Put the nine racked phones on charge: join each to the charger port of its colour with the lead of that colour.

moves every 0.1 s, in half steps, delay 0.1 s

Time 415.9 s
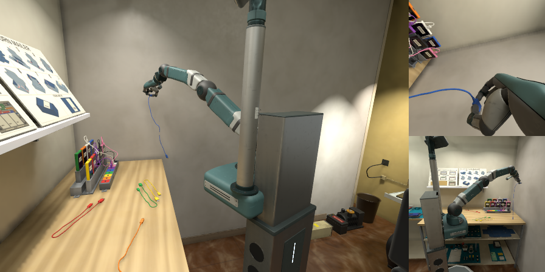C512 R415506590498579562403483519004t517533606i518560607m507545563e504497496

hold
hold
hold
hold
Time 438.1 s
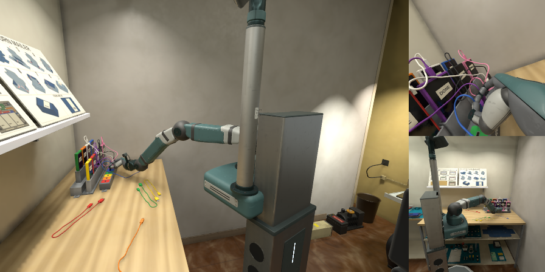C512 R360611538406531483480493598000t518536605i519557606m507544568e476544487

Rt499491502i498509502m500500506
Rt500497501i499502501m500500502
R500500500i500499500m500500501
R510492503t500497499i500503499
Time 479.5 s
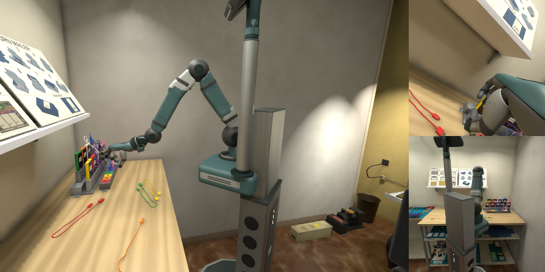C512 R397583464458590490409458497016t517525606i517569608m506544574e494475479

R537522401536456497500
R541524405534456499500
R543524407534456501500
R547524410534456501500
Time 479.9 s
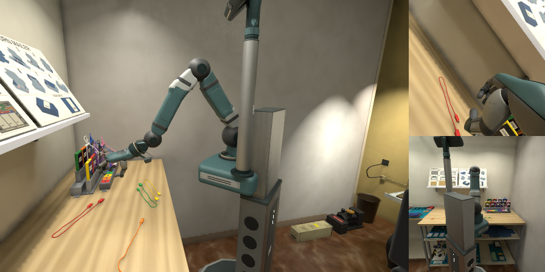C512 R406589442461592504418467453016t517525606i517569608m506544574e495476470

R549522414534456503500
R553522418532456503500
R557524418532454505500
R559526422532454505500
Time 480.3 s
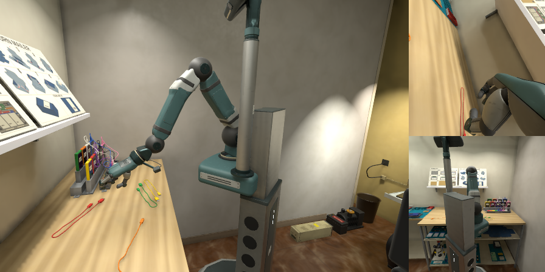C512 R416594425455588514440482422016t517525606i517569608m506544574e496477463

R558524428530456507500
R552520438524462507500
R542514453518470505500
R525508473510484502500
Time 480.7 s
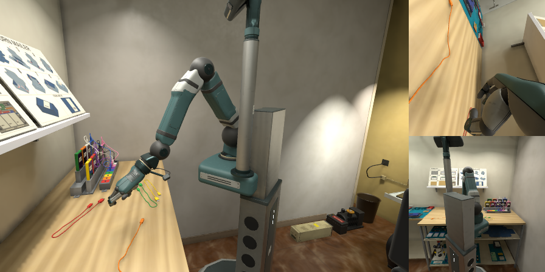C512 R427599412446583516467497406016t517525606i517569608m506544574e498478457

hold
hold
R502500498500500500500
hold
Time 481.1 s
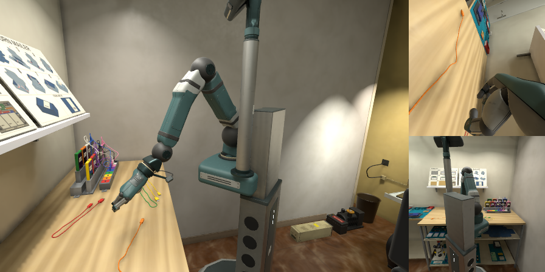C512 R429599409445582516472500404016t517525606i517569608m506544574e499478456

hold
B500500494
B500500484
B500500471
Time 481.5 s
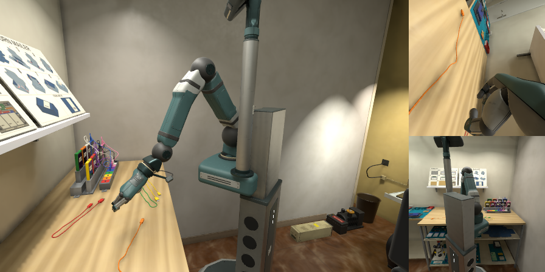C512 R428599411445582517471500404016t517525606i517569608m506544574e499478456

R498500504 B500500459
B500500448
B500500439
B500500433
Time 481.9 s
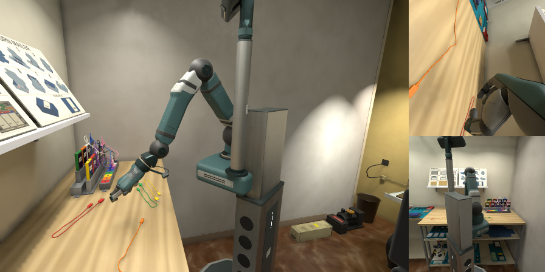C512 R419599431448582525456500410016t517525606i517569608m506544574e496478465

B500500428
R500500502 B500500424
B500500422
B500500422
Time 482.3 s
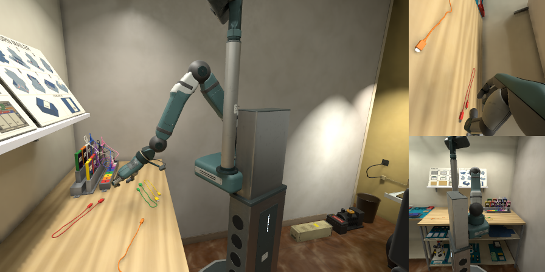C512 R413599457454582535439500420016t517525606i517569608m506544574e495478474

B500500425
B500500430
B500500436
B500500444
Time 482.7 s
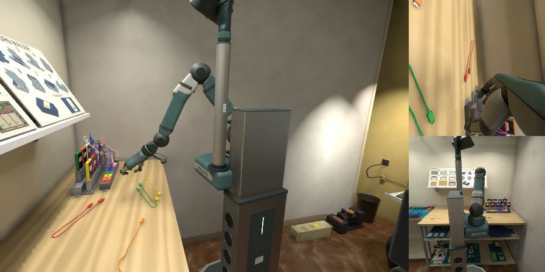C512 R413599491464582545422500437016t517525606i517569608m506544574e496478489

R500498500 B500500453
B500500464
B500500475
R502500499 B500500487
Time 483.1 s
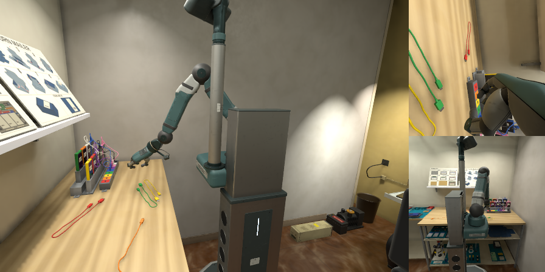C512 R415599506469582549416500446016t517525606i517569608m506544574e498478494

R500500497
hold
hold
hold
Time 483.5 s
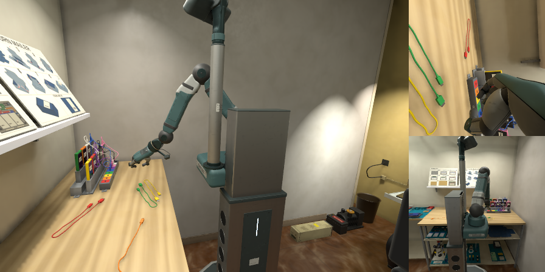C512 R415599507469582549415500447016t517525606i517569608m506544574e498478495

R501524502499502498500
R501552504
R499570506499502498500
R499574506497504500500
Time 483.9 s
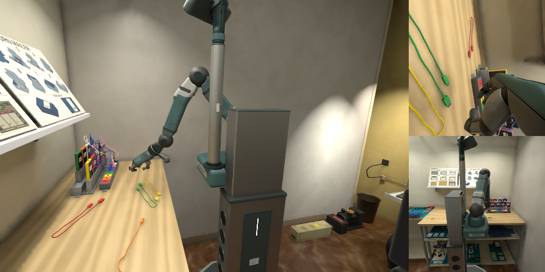C512 R415609508471582549414500448016t517525606i517569608m506544574e491483496

R501566502
R502552499500500500500
R500528500
R500508500
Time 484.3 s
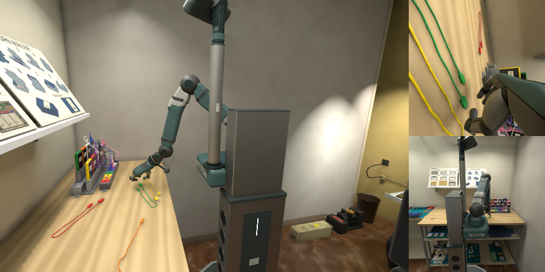C512 R415620508472583548414500449016t517525606i517569608m506544574e483491497

hold
hold
hold
R506510498501498502500t500501500i500498499
R510522494505494503500t501503499i501496498m500500498
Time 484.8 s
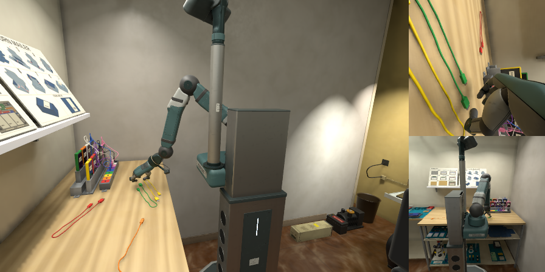C512 R415620508471583548414500449016t517525606i517569608m506544574e483492497

R506524492t500501500i500499500m500500501
R503522495501496502500t500503499i500498499m500500499
R502522499501498502500t500502501i500498501m500500501
R502520499t500501500i500498500
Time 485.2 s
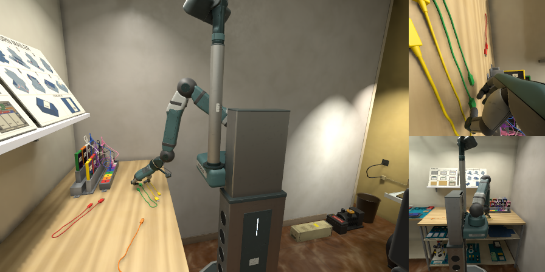C512 R417625507468581549416500446012t517528606i517566607m506543574e479496497

R500512500t500501501
Rt500501500i500499500
Rt501504499i501497499m500500497
Ri501496499
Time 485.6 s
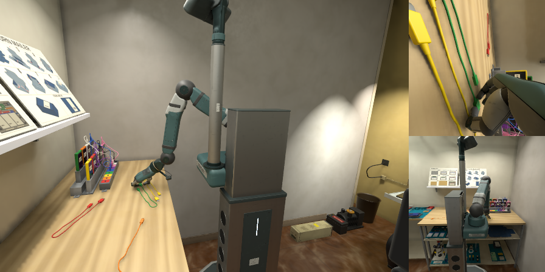C512 R417626507468581550416499446010t517529606i518565607m506543574e478497497

Rm500500497
Rt501502500m500500497
Ri500498500m500500497
Rt501502500i500497500m500500497
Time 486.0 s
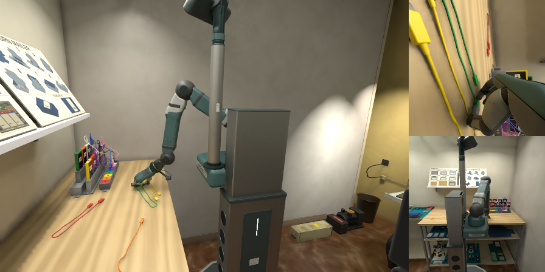C512 R416627507468581549416499446005t517532605i518562606m506543570e478497497

R503504500m500500497
R503502500t501502500m500500497
R503500503t501502500i501497500m500500497
Rt501503500m500500497
R501500502
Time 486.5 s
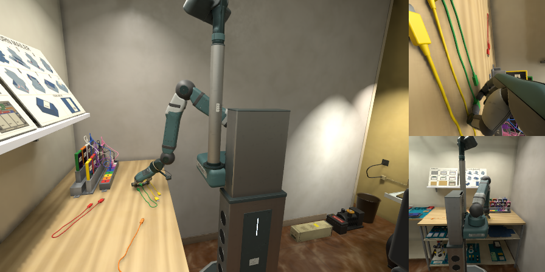C512 R417626507468581550416500446004t517533605i518561606m506544566e479496497

hold
Rt500503499i500496499m500501499
hold
hold
R501478502t501506497i501493497m500500501
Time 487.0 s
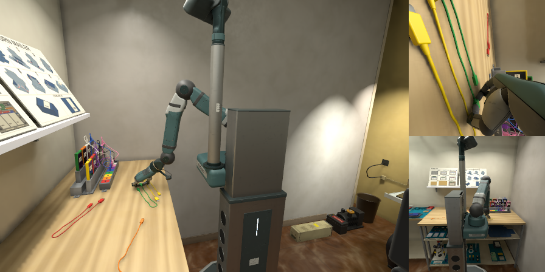C512 R417626507468581550416500446004t518534606i518561607m506544563e479496497

R500452500t501511495i502489495
R497432500t501508496i502492496
R495422497t500505498i501495498m500501499
R488410489500498500500
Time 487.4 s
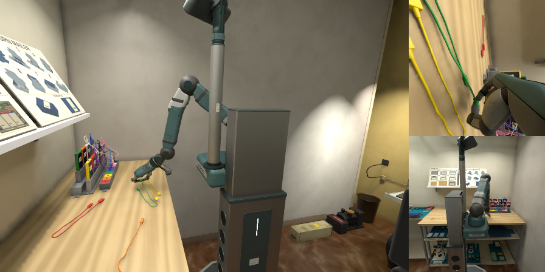C512 R416616507468581550416500446004t518533606i519560607m506544564e488486496

R483398486500496500500
R482394484500496500500
R480394485500496500500
R483394488
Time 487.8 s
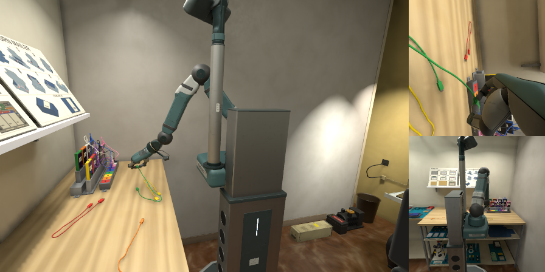C512 R413597504467581549417500444004t517533606i518560608m506545563e499477494

R485392492
R489392496
R491392502
R492392509
